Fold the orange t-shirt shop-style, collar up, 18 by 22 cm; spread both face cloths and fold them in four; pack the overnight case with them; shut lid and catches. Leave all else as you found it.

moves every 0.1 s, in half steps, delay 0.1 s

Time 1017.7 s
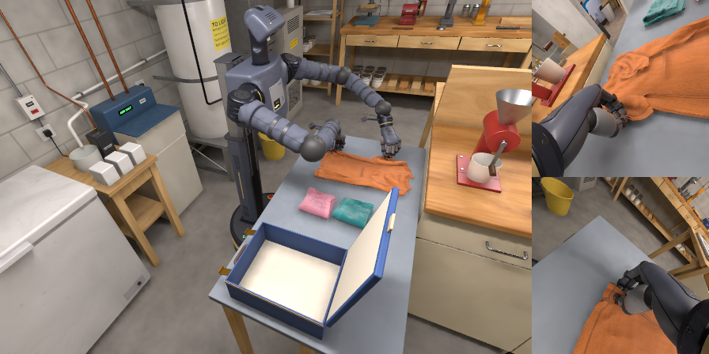C540 R566710539498600496546504589002t516541622i521558624m504558625r487555622l473557609e527641448 L626707519501600494485506599000t516459622i521443624m504443625r487446622l472445609e592642615

R498492498 L503480490506508499500
R498492496 L501480490506508501500
R500490496 L501480488506510501500
R499492494 L498480484504510500500
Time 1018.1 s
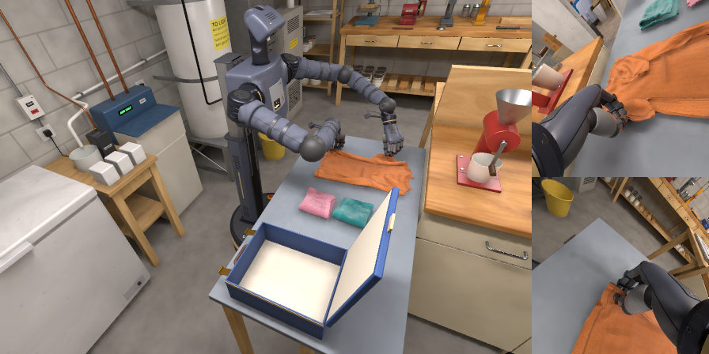C540 R566708539498600497546504589002t516541622i521558624m504558625r487555622l473557609e527640447 L627703517500600498490502600000t516459622i521443624m504443625r487446622l472445609e593640612

R497492494502500500500 L496482482502512500500
R495492494 L494484479500514500500
R495492494502500498500 L493484477500514500500
R495494493 L493484477500512500500
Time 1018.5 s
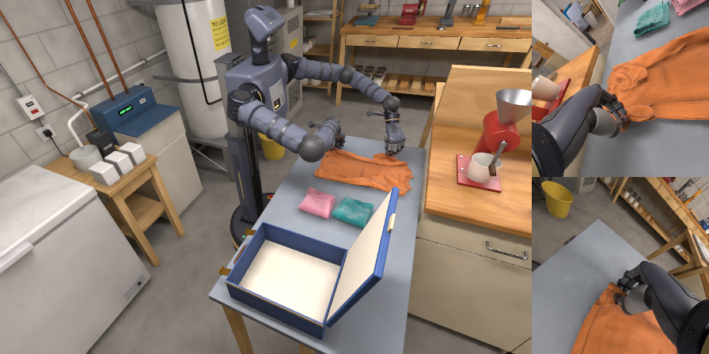C540 R565706538499600498546503589002t516541622i521558624m504558625r487555622l473557609e526639445 L626700513500600500500500600000t516459622i521443624m504443625r487446622l472445609e594639608

R495494493502500500500 L493482477500512500500
R497492492502500500500 L494482479500512500500
R497492492 L494484479500514500500
R495494493502500500500 L493484477500514500500
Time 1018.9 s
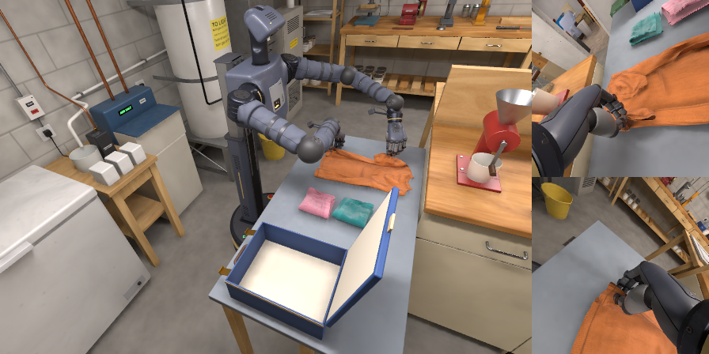C540 R565705536500600499546501589002t516541622i521558624m504558625r487555622l473557609e524639443 L625696508500600500509500600000t516459622i521443624m504443625r487446622l472445609e595639603

R495494493 L492484479500512500500
Re497492494 L494490487
hold
hold
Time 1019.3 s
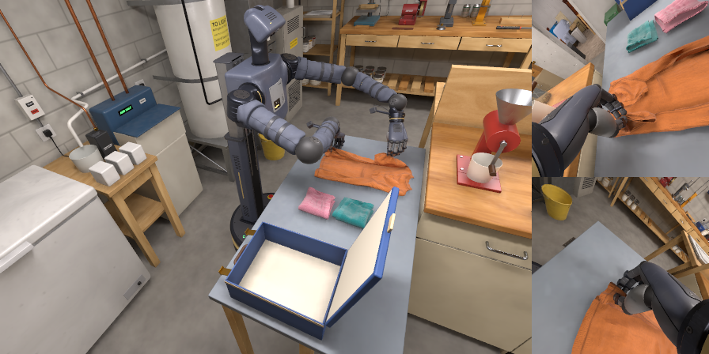C540 R564704535500600500546500589002t516541622i521558624m504558625r487555622l473557609e523637442 L623694504500600500516500599000t516458622i521443624m504443625r487446622l472445609e595638598

hold
hold
hold
hold
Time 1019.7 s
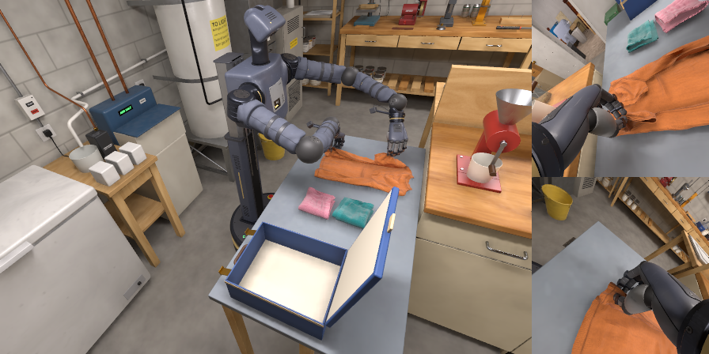C540 R564704535500600500546500589002t516541622i521558624m504558625r487555622l473557609e523638442 L623694504500600500516500599000t516458622i521443624m504443625r487446622l472445609e595638598

hold
L500500498500502500500
R497500494502500498500 L495504489500506500500
R495500489 L489506475500510500500
R492502487 L486508469500512500500
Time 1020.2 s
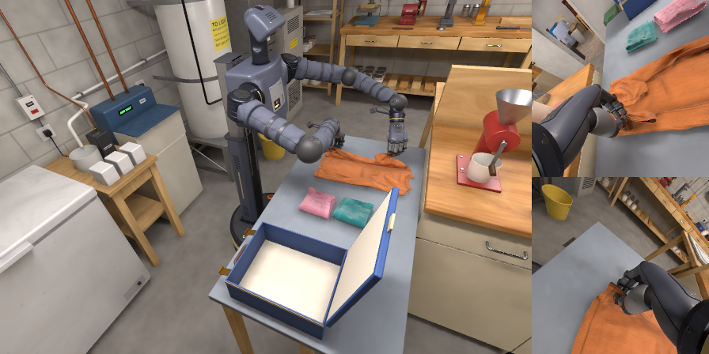C540 R564704534500600501546499589002t516541622i521558624m504558625r487555622l473557609e522638440 L623694503500600500519500598000t516459622i521443624m504443625r487446622l472445609e595639595

R494502487502500500500 L486508469500512500500
R495502489 L487508471500510500500
R495502489502500498500 L487508471500510500500
R493502489502500498500 L487510471500512500500
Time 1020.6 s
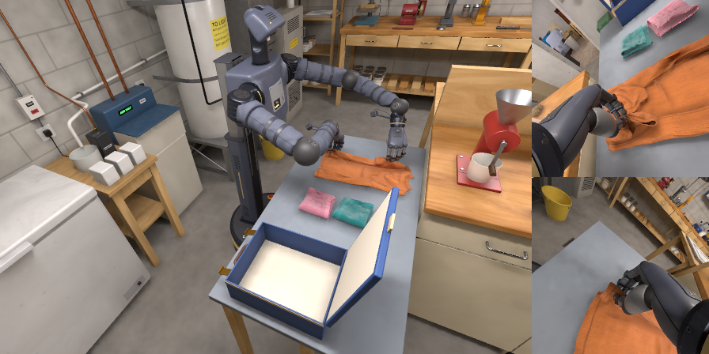C540 R563704532501600501546498589002t516541622i521558624m504558625r487555622l473557609e520638439 L620696497500600500526500597000t516458622i521443624m504443625r487446622l472445609e595640590

R492502487504500500500 L487510471500512500500
R495504489 L487512473502510498500e496498466
R495506489502500500500 L489512477502508498500
R495506491 L490512479502506500500
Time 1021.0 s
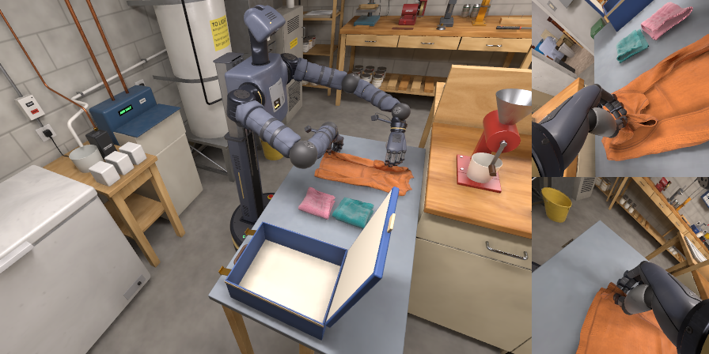C540 R561705529502600504546496589002t516541622i521558624m504558625r487555622l473557609e517638436 L618698491500600500534500594000t516458622i521443624m504443625r487446622l472445609e593641582

R495506491502500498500 L490514479502506500500
R495508491 L490514479502508498500
R495508491502500498500 L490514479502508498500
R497506492 L490514481502506500500
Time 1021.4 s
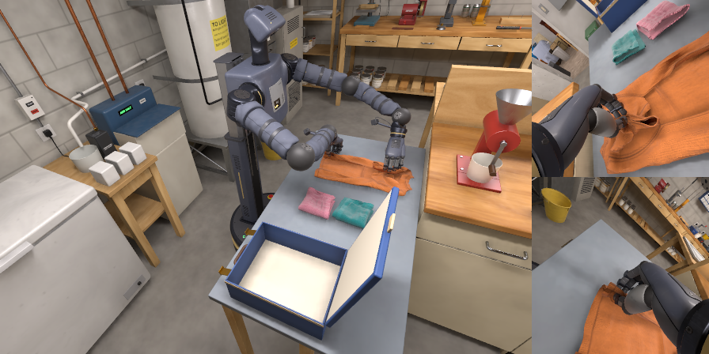C540 R560706527503600505546495589002t516541622i521558624m504558625r487555622l473557609e515639434 L616701487501600502539498592000t516458622i521443624m504443625r487446622l472445609e592642576

R497506492502500500500 L490514483502506500500
R497506492502500500500 L492512485502506498500
R495506494502500500500 L494510487502504498500
R496506496 L495510491504502498500
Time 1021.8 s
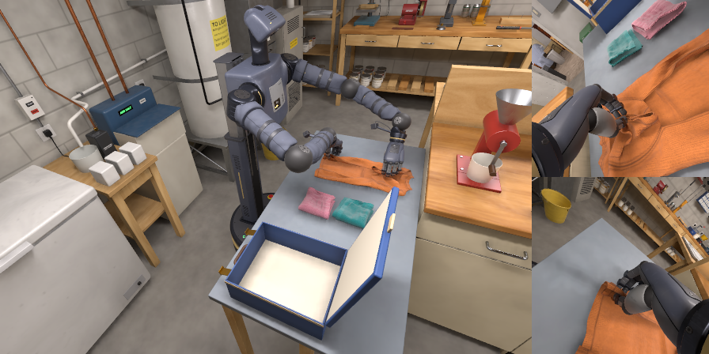C540 R560708526503600506546493589002t516541622i521558624m504558625r487555622l473557609e513640433 L614704483502600503543496590000t516458622i521443624m504443625r487446622l472445609e590643570

R498506496502500500500 L495510491504502500500
R500506496 L495508491502504500500
R498506496502500498500 L495508491502504498500
R498504496
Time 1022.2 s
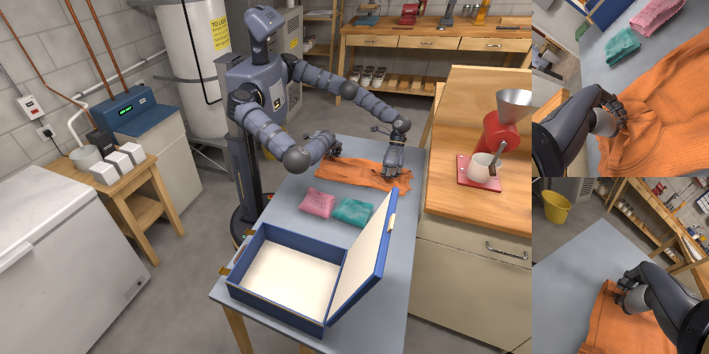C540 R559709525503600507546492589002t516541622i521558624m504558625r487555622l473557609e511641432 L613706481503600505545494589000t516458622i521443624m504443625r487446622l472445609e588643566

R500502498500500500500
hold
hold
L500500500
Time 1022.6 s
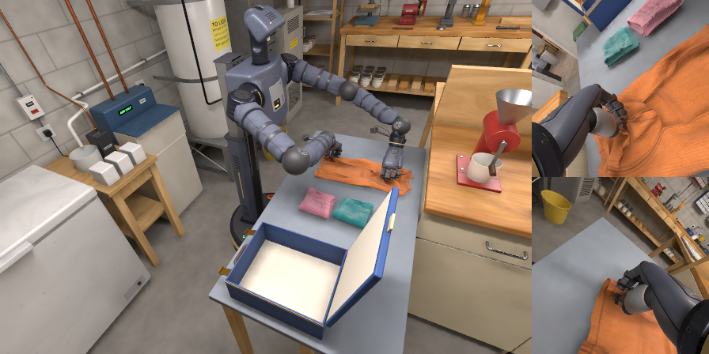C540 R559710524504600508546491589002t516541622i521558624m504558625r487555622l473557609e511641432 L612707480504600506546493589000t516458622i521443624m504443625r487446622l472445609e588643565

hold
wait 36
L498500496
R500500502 L495500491
L493500489
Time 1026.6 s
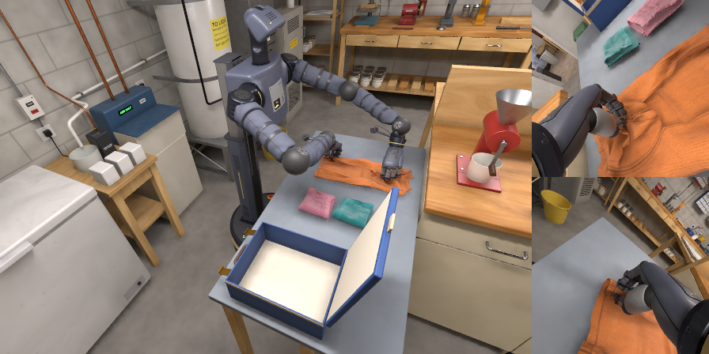C540 R559710524504600508546491589002t516541622i521558624m504558625r487555622l473557609e511641432 L612707480504600506546493589000t516458622i521443624m504443625r487446622l472445609e587643565

R500498502 L493500489
L495500491
R500500502 L495500491
R500500502 L495500491
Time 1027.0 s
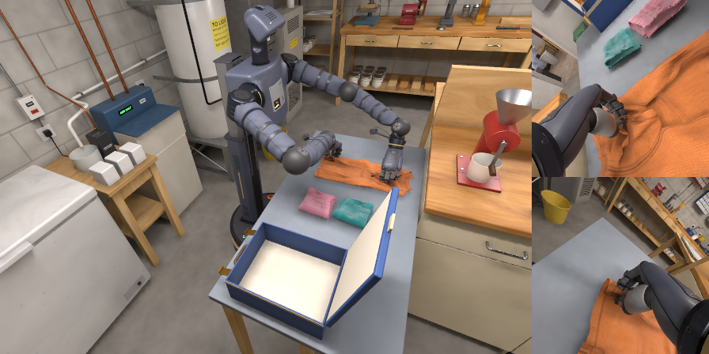C540 R559709525504600508546491589002t516541622i521558624m504558625r487555622l473557609e511641432 L611707477504600506546493589000t516458622i521443624m504443625r487446622l472445609e587643562

R500500502 L493498491
L495498494
hold
L500500500
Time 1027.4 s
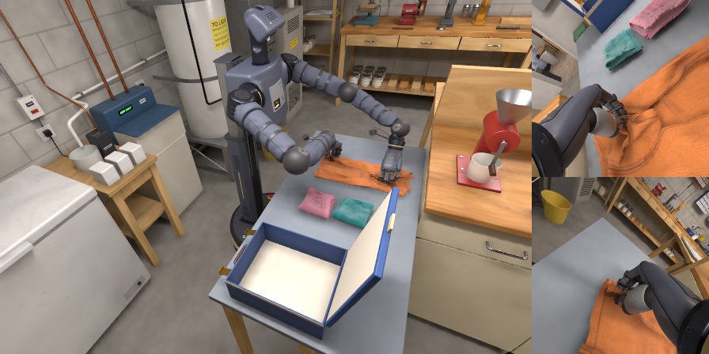C540 R559709525504600508546491589002t516541622i521558624m504558625r487555622l473557609e511641432 L610707476504600506546493589000t516458622i521443624m504443625r487446622l472445609e586643561

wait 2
R500500502
R502500504t501511496i500494498m500496499 L500500500t501490497i500506499m500502499
R502498504t503523489i499487495m501493497 L500500498t502484494i499509497m500504498
Rt504528485i499484494m501491496r500499500l500499500 L498500498502500500500t502485494
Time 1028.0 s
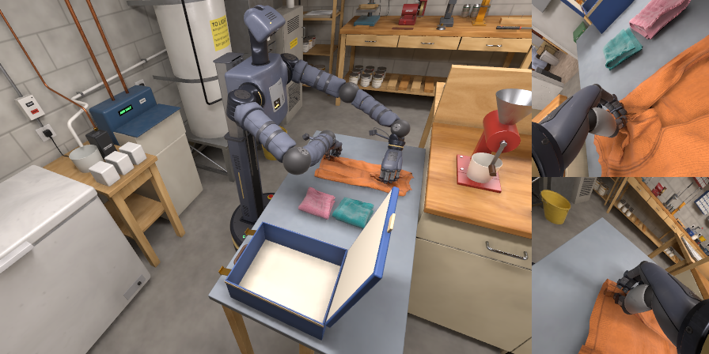C540 R560709526504600508546491589000t516544622i521557624m504556624r487555622l473557609e512641433 L610707475504600506546493589000t516457622i521443625m504444624r487446622l472445609e586643561

R500498500t503523488i499486495m501493497 L498500496t501492496i499506497m500501499r500499500l500498500
R498498498t503520490i499487495m500494498 Lt500503500i500500499m500497500r500495500l500494500
R498498498t502513494i499490497m500497499r500501500l500501500 L498500496502500500500t500511502i501496500m500494501r500492500l500493500
R498498496t500498500i500498499m500502500r500505500l500505500 Lt500513503i501495501m500493502r500492500l500493500
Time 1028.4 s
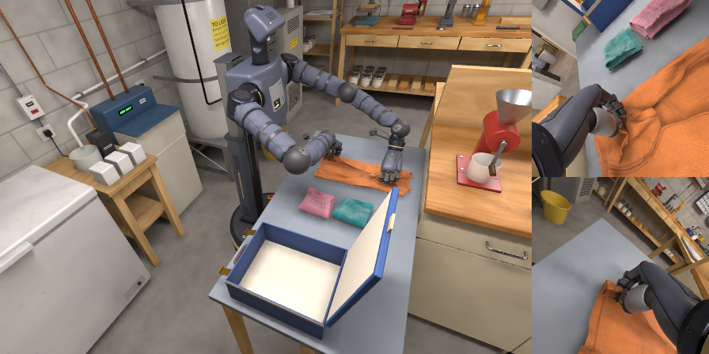C540 R559709525504600508546491589000t515545621i521558624m504556624r487555622l473557609e511641432 L609707475504600507546492589002t515459622i521442624m504442624r487442622l472440609e585643559

R498498496t500487503i500504501m500506501r500508500l500506500 L498500496502500498500t500513502i500493501m500493501r500493500l500494500
R498498496t500486503m500506501l500506500 Ll500495500
R498496496t500483503i500509501m500508501r500507500l500507500 L498498496502500500500t500505500i500495500m500496500r500496500l500495500
R498496496t500493501i500504500m500504500r500503500l500504500 L498498496m500497500r500497500l500496500
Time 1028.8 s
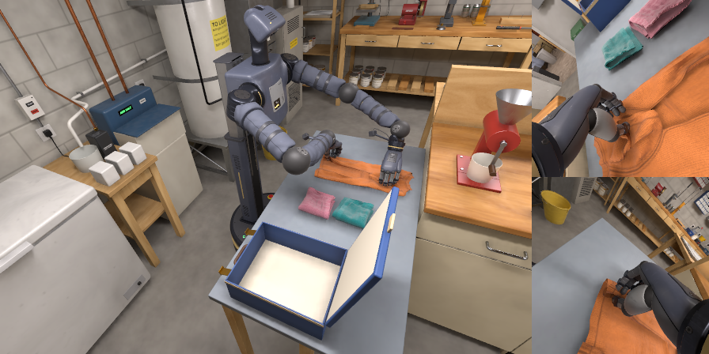C540 R559709525504600508546491589013t515533624i521561625m504561625r487562622l473563609e511641432 L609707474505600508546490588021t515471624i521436625m504435625r487435622l472433609e585642558

R497498494502500500500t500494500i500506500m500506500r500506500l500506500 L498498496492500503500
R497500494500500500500t500498500i500502500m500503500r500503500 L498500498483500508500t500501500
R498500496492500503500t500497500i500504500m500504500r500504500l500504500 L500500502479500510500
R498498498487500506500t500497500i500503500m500503500r500503500l500503500 L500498500479500510500t500501500r500499500
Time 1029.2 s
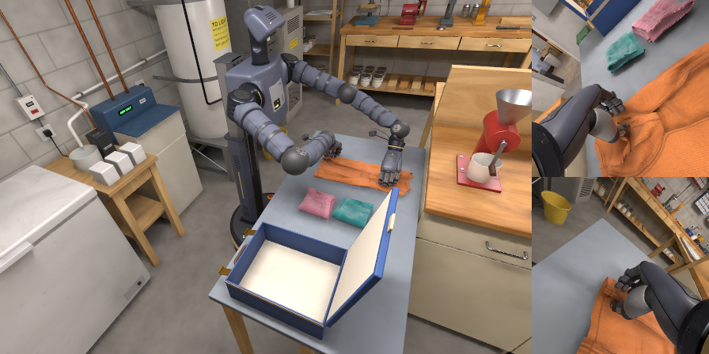C540 R558708523504600507546492589026t515526625i521567625m504567625r487568622l472569609e510640431 L609707473501600501546499589025t515473624i521433625m504433625r487433622l472430609e585644560

R498498496483500508500e528476513 L500500500479500512500e502516520
R497500494483500510500t500497500i500502500m500502500r500503500l500503500 L500500498479500512500i500499500m500499500l500499500
R497500492483500510500 L500500498479500510500
R495500493485500508500t500499500i500501500 L498500498481500510500
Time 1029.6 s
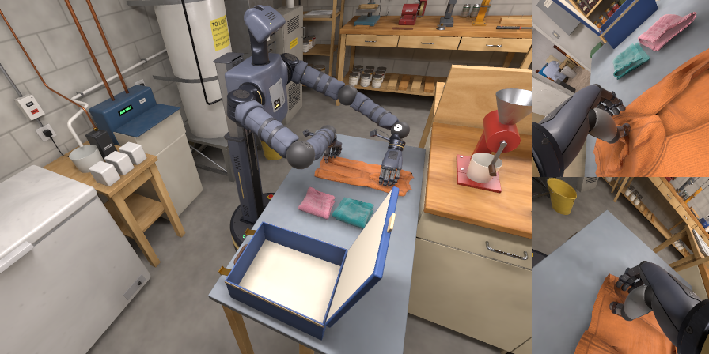C540 R558708522498600495546505589032t515523624i521570625m504570625r487571622l472573610e515636433 L608706472493599486545516588026t515474624i521433625m504432625r487432622l472430609e586648564

R495500493491500505500 L495500494487500508500
R495500493496500502500i500501500m500501500 L495500491
R495500489 L492500487
R492500487 L492498487
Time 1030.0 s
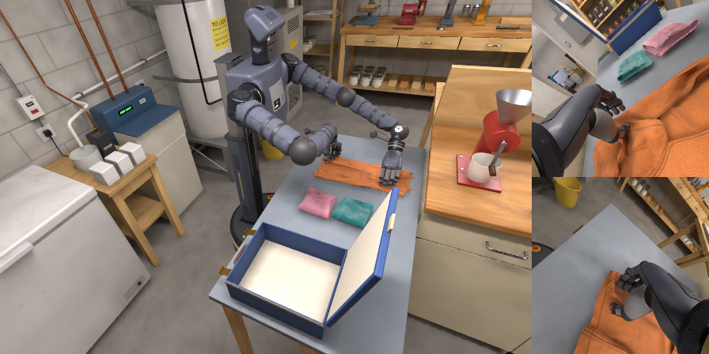C540 R557708520494599489545512588033t515523624i521571625m504571625r487572622l472574610e517634435 L607707471488597478544525586027t515474624i521432625m504432625r487432622l472430609e585651565

R493500489 L495498489498500500500
R495500491t500499500 L495500491
R495500489 L495500491
R495500489 L493500489498500500500
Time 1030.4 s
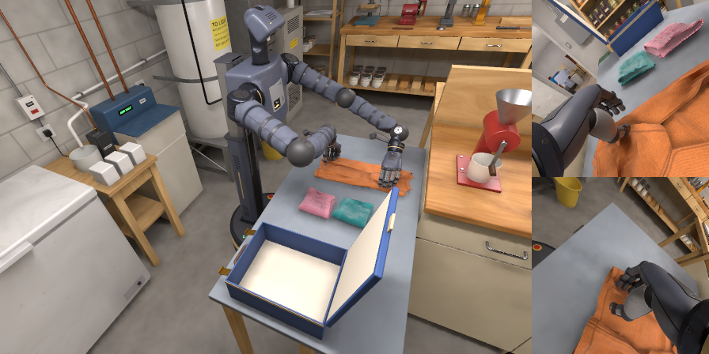C540 R555708517495599489546512588034t515523624i521571625m504572625r487572622l472574610e515634433 L606706468488597477544526586027t515474624i521432625m504432625r487432622l472430609e584651563

R493500489 L493500489
R493498489i500501500r500501500l500501500 L493500489
R495496491 L495496489
R495492491 L495490491t500502500i500499500m500499500r500499500l500499500
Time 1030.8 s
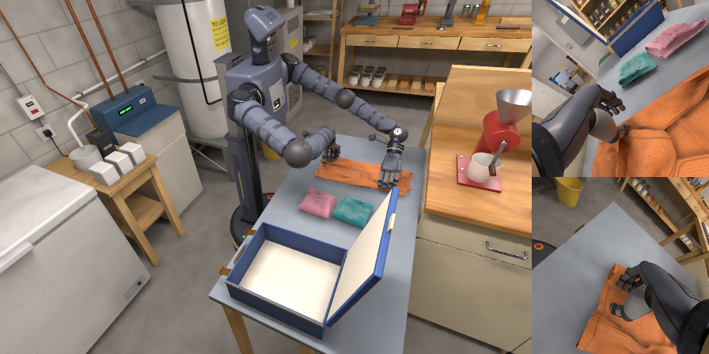C540 R554708515495599489545512588035t515522624i521572625m504572625r487572622l472574610e512633431 L605706466488596476544527586027t515474624i521432625m504432625r487432622l472430609e583651561

R495486491 L495482493504500500500
R495478493502500498500 L497472492508500497500t500502500i500498500m500498500r500498500l500498500
R497472494504500498500 L497464492509500495500
R497468494506500497500 L495460494511500493500t500502500i500498500m500498500r500498500l500498500
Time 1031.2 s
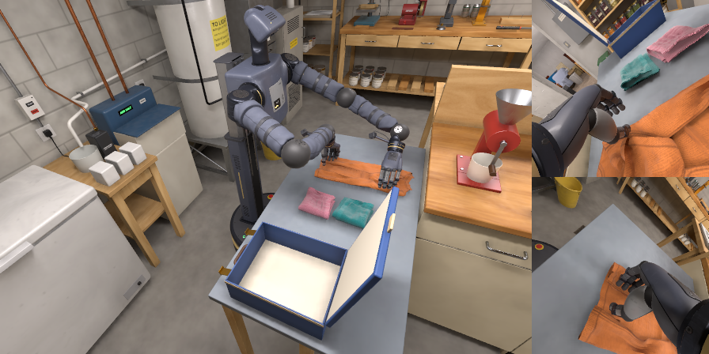C540 R553704513495599490546511588035t515522624i521572625m504572625r487573622l472574610e510632429 L604702464489597480545523586030t515476624i521431625m504430625r487430622l472428609e583649560

R497468494 L495460494511500493500
R495470494504500500500 L497460494511500495500t500502500i500498500m500498500r500498500l500498500
R499470490504500498500 L500462498511500495500e509462491
R500470486506500497500 L505466506511498495500t500502500
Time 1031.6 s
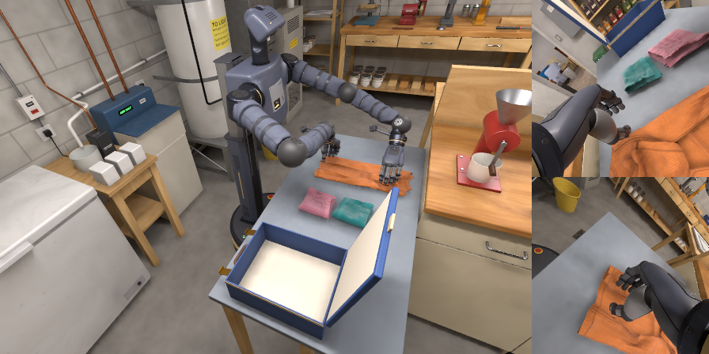C540 R553698512497600494546507589035t515522624i521572625m504572625r487573622l472574610e507628426 L603693463494599488546513588034t515477624i521429625m504428625r487428622l472426609e585643559

R502474482 L512470515508488497500
R505478475502500500500 L517474524506478499500r500499500
R509480469502500500500e479482488 L522476534504474500500
R510480467e476482487 L522480538502474500500i500499500m500499500l500499500
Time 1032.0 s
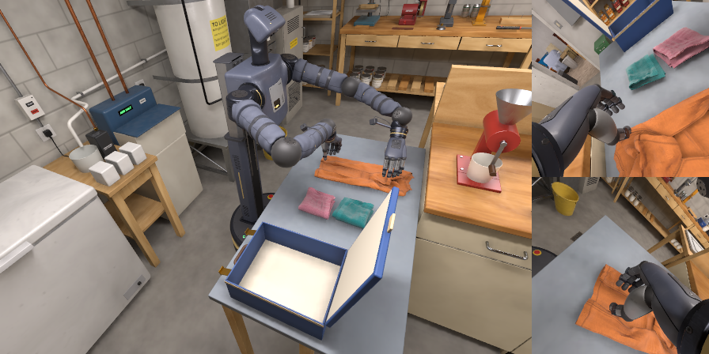C540 R553692507498600496546504589035t515522624i521572625m504572625r487573622l472574610e503625423 L606687467497600494536507593036t515479624i521428625m504428625r487427622l472426609e589637563

R510482465502500498500e477486489 L525480539502474500500
R510482463 L525480539504474500500
R510482463502500500500 L527480539504474500500
R510482465502500500500 L526482537502474500500t500501500r500499500l501499500
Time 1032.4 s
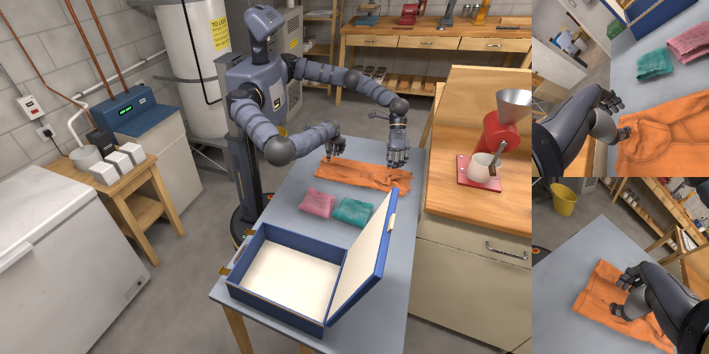C540 R556688500499600498546503589035t515522624i521572625m504572625r487573622l472574610e497622420 L612683476499600495517505598037t515479624i521427625m504427625r487427622l472425609e594633575

R510482465502500500500 L527482539504474500500
R510480465502500498500 L525480539504474500500i500499500m500499500
R510480463502500498500 L524480537504472500500e510470537
R508484465 L526480537504472500500l500499500
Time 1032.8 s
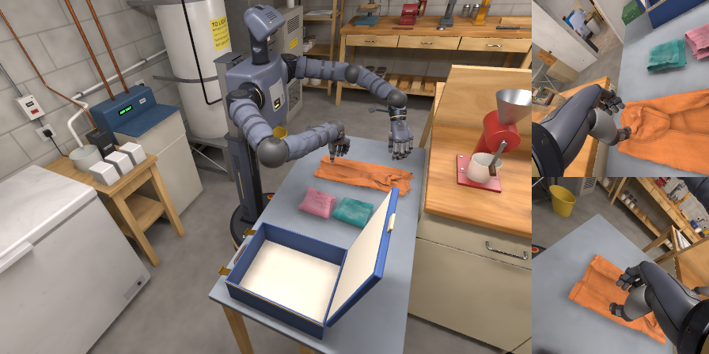C540 R558684492500600499546501589035t515522624i521572625m504572625r487573622l472574610e492621418 L617679484500600497497503600038t514480624i521427625m504426625r487426622l473424609e596629584

R506490479 L527480539504474500500
L524482537502476500500
L515490524502486500500
L505496507
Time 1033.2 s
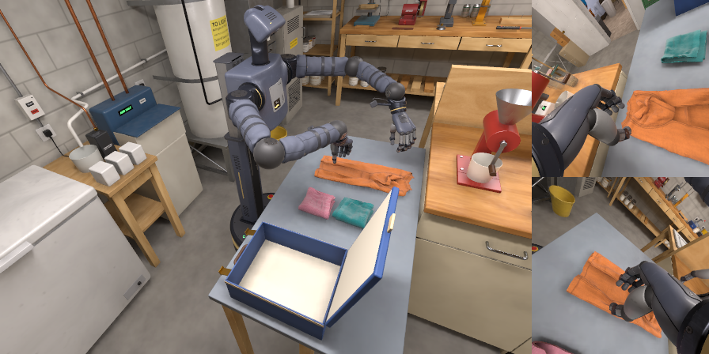C540 R559682488500600500546500589035t515522624i521572625m504572625r487573622l472574610e489621417 L623675492500600499479501598039t514480624i521426625m504426625r487426622l473423609e597624592

L500500498500500500500
R498500498
hold
R504500500500502500500 L500500502l500501500
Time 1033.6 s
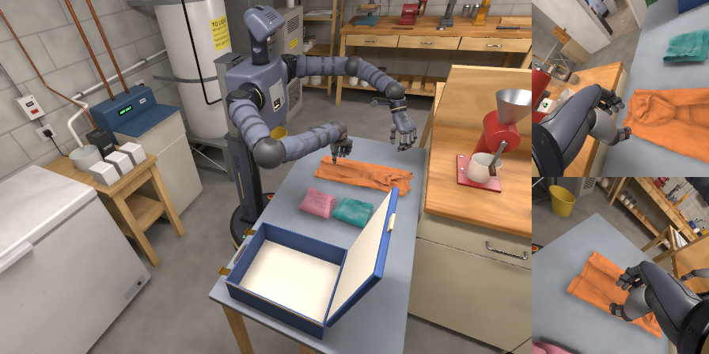C540 R559683488500600500546500589035t515522624i521572625m504572625r487573622l472574610e489621417 L623675492500600500478500598039t514480624i521426625m504426625r487426622l473423609e598624593

R523504489502514502500 L504508502500494502500
R542508479502528502500i500499500r500499500 L510516501500488502500
R551512474502534502500e517496506 L512522499500486502500i500501500m500501500
R553512474500534502500e521494508 L514522500500486502500i499500500r500501500
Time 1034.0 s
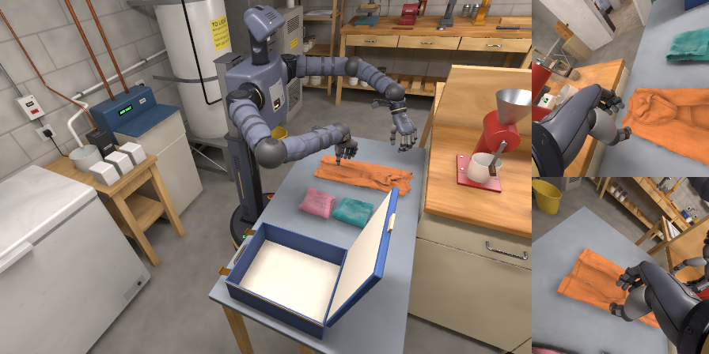C540 R565684485499600501557500582035t515522624i521572625m504572625r487572622l472574610e490621417 L624677492499600500473500596039t514480624i521426625m504426625r487426622l473424609e597624593

R553510474500534502500e521496508 L514522500500486504500t501496500i499502500
R552510476502534502500e523498509 L514520502500488502500t501501500i499500500l500501500
R552510476502534502500 L512520501500488502500t501496500i500502500m500501500
R553510474500534502500 L512520501500486502500t500501500i501500500m500501500r500501500l500501500
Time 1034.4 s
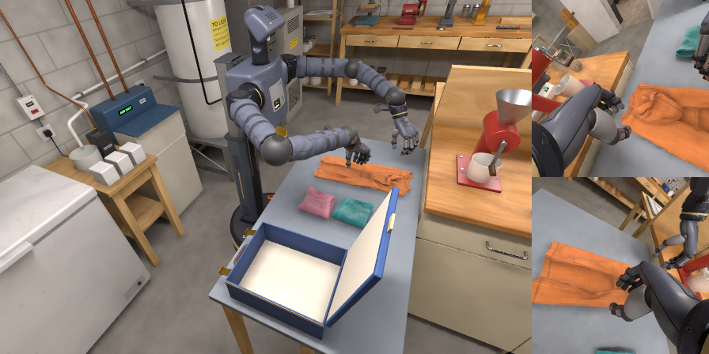C540 R576686480497600503576500565035t515522624i521571625m504572625r487572622l472574610e495620419 L627682492497600500464499593037t515479624i520427625m504427625r487427622l473425609e597626591

R551512474500534502500 L512522501500486502500t500496500i501502500
R551512474500534502500t500502500l500499500 L512522501500486502500t500501500i500501500m500501500l500501500
R551510474500534502500t500501500m500499500 L512522501500486502500
R551510474500534502500 L512520501500486504500t500501500
